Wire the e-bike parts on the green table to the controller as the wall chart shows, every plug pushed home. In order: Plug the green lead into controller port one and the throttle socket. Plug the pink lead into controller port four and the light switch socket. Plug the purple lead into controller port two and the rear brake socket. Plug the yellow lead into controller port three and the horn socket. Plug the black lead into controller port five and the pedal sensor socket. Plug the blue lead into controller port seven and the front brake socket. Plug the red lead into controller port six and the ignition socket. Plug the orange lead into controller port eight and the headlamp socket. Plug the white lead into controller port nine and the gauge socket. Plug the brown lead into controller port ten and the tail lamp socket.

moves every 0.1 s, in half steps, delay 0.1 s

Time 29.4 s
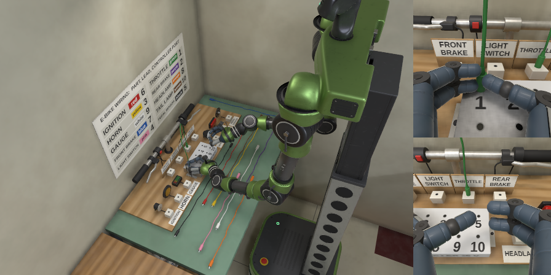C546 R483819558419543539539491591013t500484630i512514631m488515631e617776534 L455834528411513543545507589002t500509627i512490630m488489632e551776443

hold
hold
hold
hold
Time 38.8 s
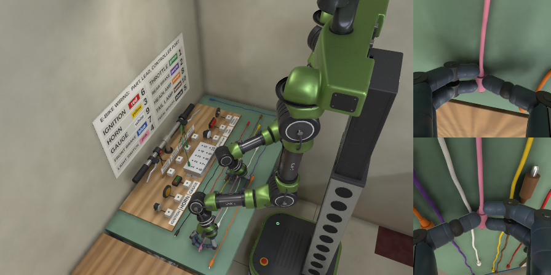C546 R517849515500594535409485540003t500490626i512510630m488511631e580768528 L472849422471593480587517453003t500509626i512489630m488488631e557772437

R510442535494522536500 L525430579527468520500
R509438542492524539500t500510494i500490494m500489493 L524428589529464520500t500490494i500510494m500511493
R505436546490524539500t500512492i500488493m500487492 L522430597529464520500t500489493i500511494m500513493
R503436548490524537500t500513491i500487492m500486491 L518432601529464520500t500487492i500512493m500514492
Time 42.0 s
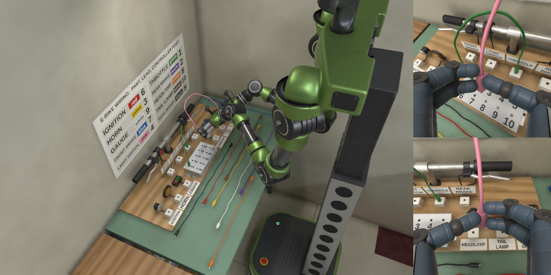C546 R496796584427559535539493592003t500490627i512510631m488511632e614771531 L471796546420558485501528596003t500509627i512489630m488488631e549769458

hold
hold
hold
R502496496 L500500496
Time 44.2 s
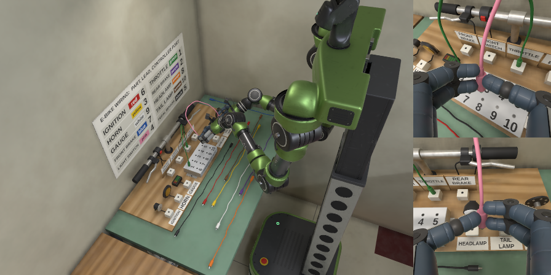C546 R496808584427559535539494592003t500490627i512510631m488511632e614783531 L471809546420558485502528596003t500509627i512489630m488488632e549781458

L483506491518536503500
L479506489522540505500
L475508490527538508500
L473510490531534512500i500509495
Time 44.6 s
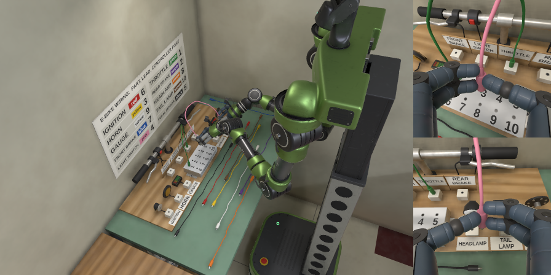C546 R496808584427559535539494592003t500490627i512510631m488511632e614783531 L469809545418558500515522596003t500509627i512489630m488488632e551783450

L471514492533526516500t500490494m500511493
L467516492535518520500
L465520492533508522500t500491495
L463520492532500524500t500490494
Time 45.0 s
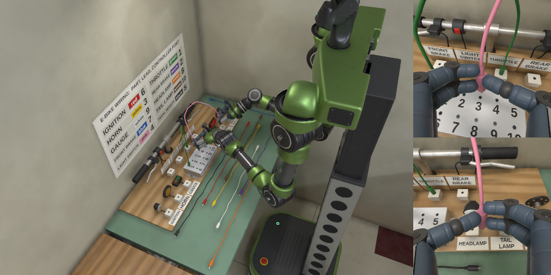C546 R496808584427559535539494592003t500490627i512510631m488511632e614783531 L464812545417549527533505594003t500509627i512489630m488488632e554784443

L465522492525492522500t500491495
L470520494521488521500
L470520494515482519500
L468524494507474518500
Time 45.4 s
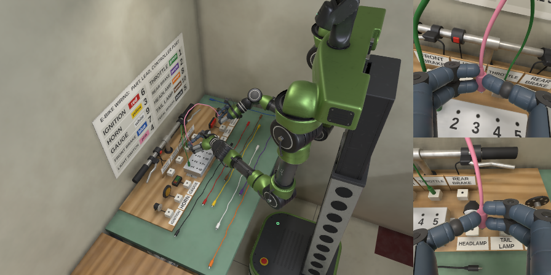C546 R496808584427559535539494592003t500490627i512510631m488511632e614783531 L458815545411533532532494595003t500509627i512489630m488488632e554784442

L466524496501466516500
L470524500495466512500
L474522500488466507500t500490494i500510495m500512493
L476522500482468503500t500491495i500509495m500511493
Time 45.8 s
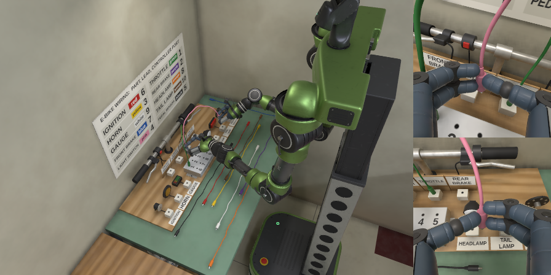C546 R496808584427559535539494592003t500490627i512510631m488511632e614783531 L452818544404523518516493598003t500509627i512489630m488488632e550783449

L478522499478468499500
L470532498480474497500
L458546497486482497500t500490494i500510494m500512493
L454552495492490497500m500511493
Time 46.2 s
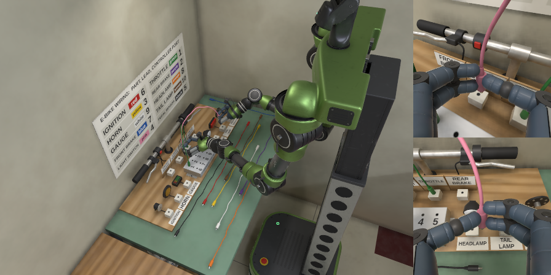C546 R496808584427559535539494592003t500490627i512510631m488511632e614783531 L447822543403523498499504600003t500509627i512489630m488488632e545781458

L462548496t500489493m500512492
L478532497t500487492i500512493m500514491
L490518499t500489493i500510494m500512492
R502498498 Lt500491495i500509495m500511494
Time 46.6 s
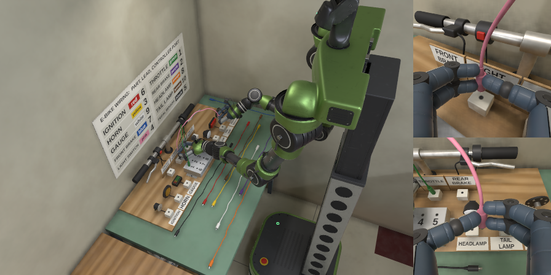C546 R496808584427559535539494592003t500490627i512510631m488511632e614783531 L441831543403524493494508600003t500509627i512489630m488488632e539777465

hold
hold
Lm500511493
L500500498
L500508498498502500500
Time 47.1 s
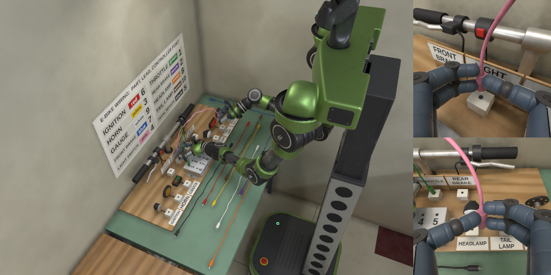C546 R496808584427559535539494592003t500490627i512510631m488511632e614783531 L440832543403524493494508600003t500509627i512489630m488488632e538777466

L500516496496502500500
L502522498
L502520498
L504518500
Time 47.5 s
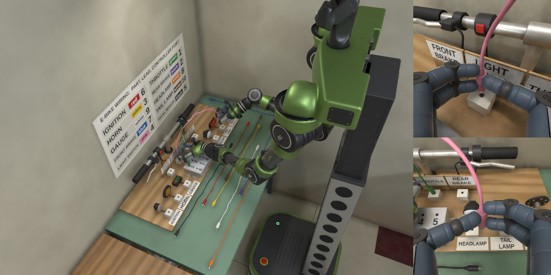C546 R496808584427559535539494592003t500490627i512510631m488511632e614783531 L440833543403524493495509599003t500509627i512489630m488488632e538776467

L506516498
L510520495
L510522495t500489493i500511494m500513492
L510524493t500487491i500512493m500514491
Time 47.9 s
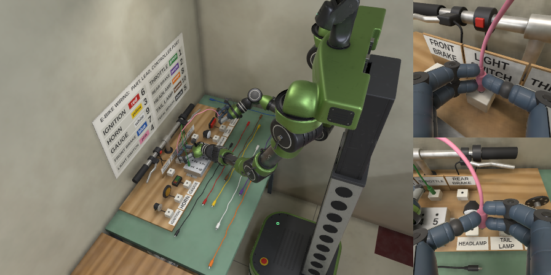C546 R496808584427559535539494592003t500490627i512510631m488511632e614783531 L440836543403524493495509599003t500509627i512489630m488488632e536775469

L508526494t500486491i500513493
L507526492
Lm500515490
L507518492
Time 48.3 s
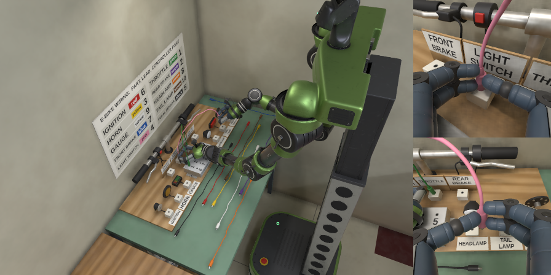C546 R496808584427559535539494592003t500490627i512510631m488511632e613783531 L440838543403523493495509599003t500508627i512489630m488488632e535775470

hold
hold
hold
L504508494t500487491i500512493
L502500496t500493495i500508495m500510493
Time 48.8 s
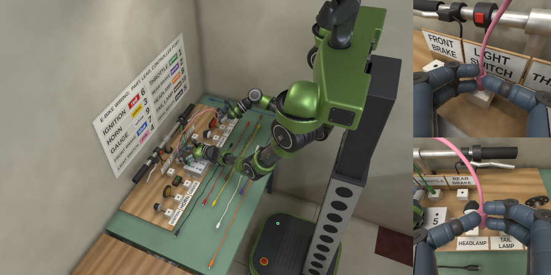C546 R496808584427559535539494592003t500490627i512510631m488511632e613783531 L440838543403523493495509599003t500508627i512489630m488488632e535774471

L502498498t500501500i500501499m500502497
L508496498t500507502i500497500m500498498
L534486500t500507503i500496501m500497499
L560474502t500507503m500497499
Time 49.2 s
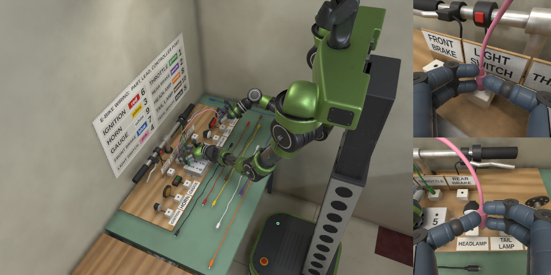C546 R496808584427559535539494592003t500490627i512510631m488511632e613783531 L441838543403524493495509599005t500510627i512488630m488488631e536775469

L582460503t500503501m500498500
L590456498t500501500
L580456499504508502500t500499500
L564464496510518503500i500501500
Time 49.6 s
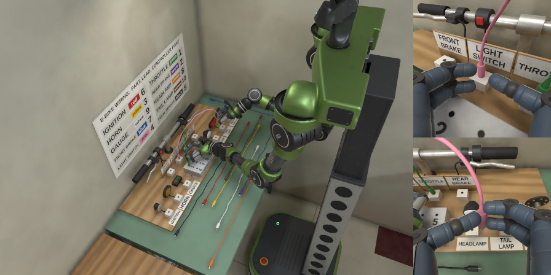C546 R496808584427559535539494592003t500490627i512510631m488511632e614783531 L452833544403524493495509599014t500516630i512485631m488486630e544779462

L552470493514526503500
L545472489516532503500
L543468485514534501500
R500500492 L541466477512536501500
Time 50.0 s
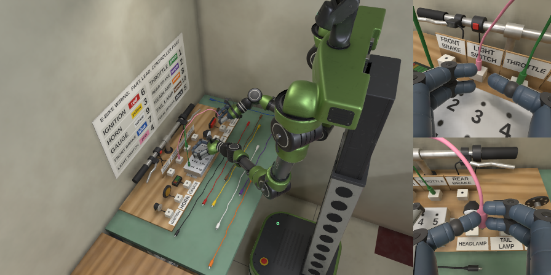C546 R496808584427559535539494592003t500490627i512510631m488511632e613783531 L461827543403523507507503600012t500515630i512486631m488485630e551783451

R482502465502500504500 L536464462504538496500
R464506436504500508500 L527464446498536492500
R451508415507500512500 L510466435489528489500
R448510411507500514500 L494472428483516487500
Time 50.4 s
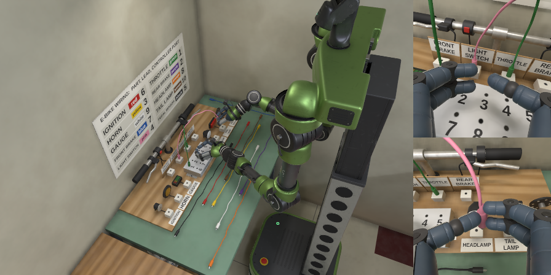C546 R493809580426557536539493592003t500490627i512510631m488511632e614783531 L467822539407525528528498596012t500515630i512486631m488485630e558784437

R444516411507500518500t500511494i500489494m500488493 L475480423479504487500
R440522412507500520500t500512492i500488493m500487492 L463490418477496487500
R436532412510498525500t500514491i500487492m500486491 L455492417479490487500
R433542416514498529500 L451496415481486487500
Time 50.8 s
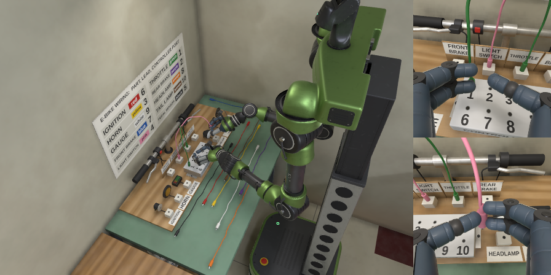C546 R484811565422549539541493591003t500490627i512510631m488511632e616783533 L464819527411535531534506594012t500515630i512486631m488485630e564784430

R440550432514498531500 L458496433485486491500
R449554455514498531500 L475498457
R462556476514500529500
R469554492512500525500
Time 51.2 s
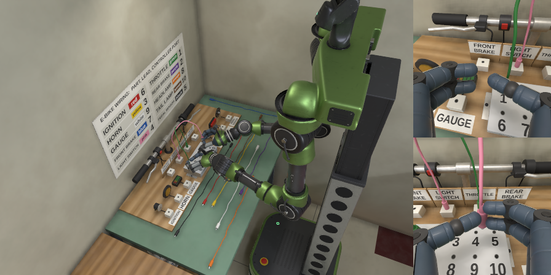C546 R473818553415533541541493591002t500490627i512510631m488511632e612784536 L457818515412542521529512595012t500515630i512486631m488485630e566783430

R478552499509502517500t500511493i500489494m500487492
R482542505t500509495i500491495m500489493
R490528503
hold
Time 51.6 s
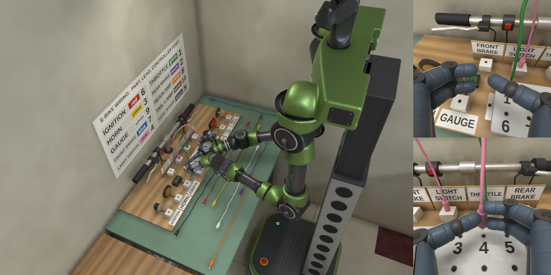C546 R468827553412520543542492590002t500490627i512510631m488511632e605784537 L457818515412542520528513595012t500515630i512486631m488485630e566783430

hold
hold
R502498500
hold
hold
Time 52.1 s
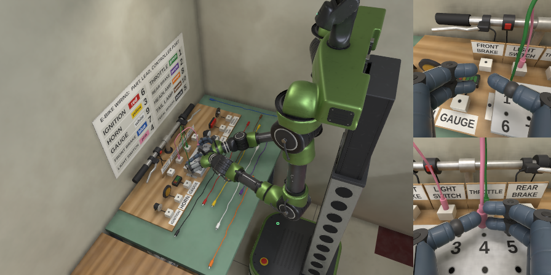C546 R467829553412520543542492590003t500490627i512510631m488511632e603784537 L457818515412542520528513595012t500515630i512486631m488485630e566783430

hold
L502498502
hold
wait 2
R502502500
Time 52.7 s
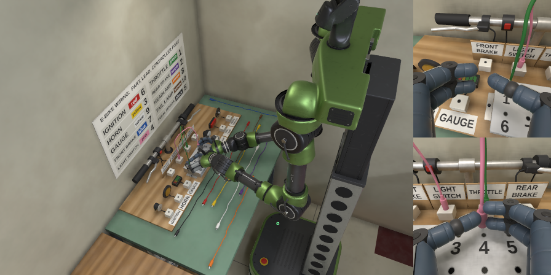C546 R467829553412520543542492590003t500490627i512510631m488511632e603784537 L457818515412542520528513595012t500515630i512486631m488485630e566783430

R504506500502498500500
R504510500
R506512500
R504514500
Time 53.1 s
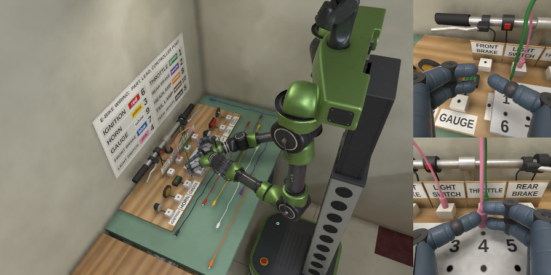C546 R467830553412520542542492591003t500490627i512510631m488511632e603784537 L457818515412542520528513595012t500515630i512486631m488485630e566783430

R504516502
R502518500
R502518500
R504518500
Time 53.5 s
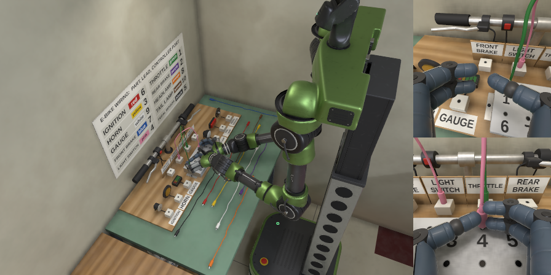C546 R468832553412519542541491591002t500490627i512510631m488511632e602784537 L457818515412542520528513595012t500515630i512486631m488485630e566783430

R506520500t500511493i500489493m500488492
R508524500t500512492i500488493m500486491
R510526499t500514491i500487492m500485491
hold
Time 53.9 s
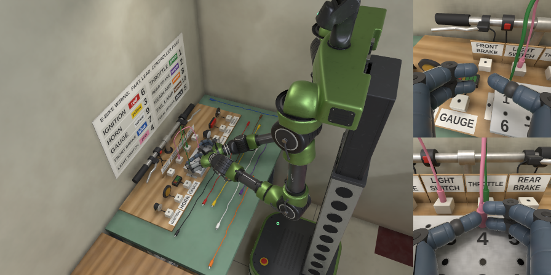C546 R468834553411519542541492591002t500491627i512510631m488511632e601784537 L457818515412542520528513595012t500515630i512486631m488485630e566783430

R508518500m500485490
hold
hold
hold
R506508500t500512492i500488492m500486491
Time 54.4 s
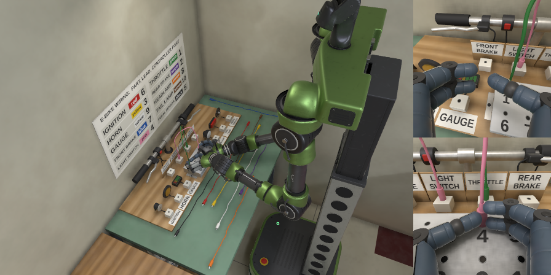C546 R468835553411518542541492591002t500491627i512510631m488511632e601784537 L457818515412542520528513595012t500515630i512486631m488485630e566783430

R502500500t500505497i500494496m500493494
R504498498t500497501i500502498m500500497
R506496496t500494503i500505500m500503499
R519478491500500498500t500493503i500505500m500504499
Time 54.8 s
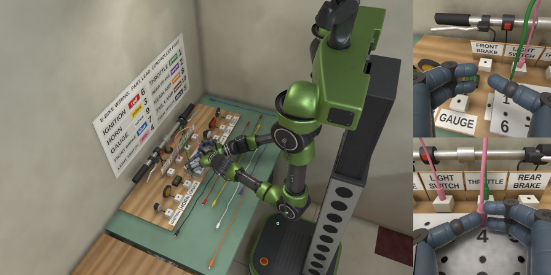C546 R468835553412519542542492591002t500491627i512510631m488511632e601784537 L457818515412542520528513595012t500515630i512486631m488485630e566784430

R533458484498500496500t500494503i500505501
R539442480495500490500t500498501i500502501m500501500
R539438480491500485500
R537436482489500479500i500499500
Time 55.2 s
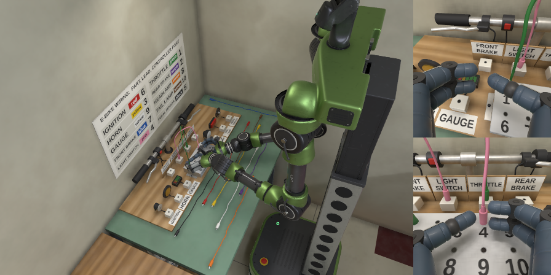C546 R472829550412523542541492591013t500484630i512515631m488515631e608784536 L457818515412542520528513595012t500515630i512486631m488485630e566783430

R539436484488500475500
R535448488491502477500
hold
R514486499
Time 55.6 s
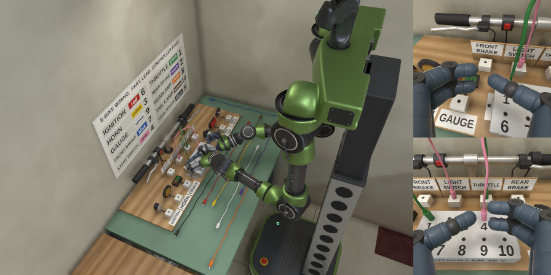C546 R478819548416537540540492591013t500484630i512514631m488514631e616783536 L457818515412542520528513595012t500515630i512486631m488485630e566783430

hold
R502498500
hold
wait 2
R502494498 L502494500
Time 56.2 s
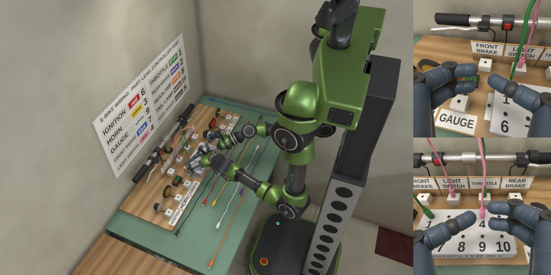C546 R479819548417539540540492591013t500484630i512514631m488514631e618783536 L457818515412542520528513595012t500515630i512486631m488485630e566783430

R502482498e500484500 L502482500e498484500
R502464498e500466500 L502464500e498466500
R502446500e500450500 L502444498e500450500
R502434500e500444500 L502434498e500446500
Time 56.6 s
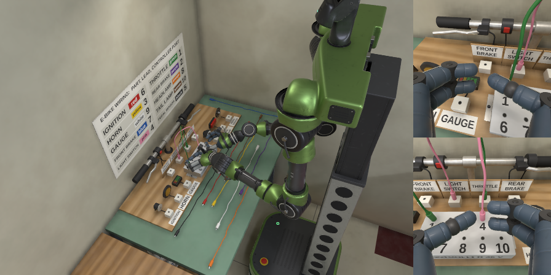C546 R479815548417539540540492591013t500484630i512514631m488514631e618781536 L457815515412542520528513595012t500515630i512486631m488485630e566781430

R502434500e500444500 L502434498e500444500
R502438500e500444500 L502440500e498444502
R502442498e500444500 L502442500e498444502
R502444498e500444500 L502444500e498444502
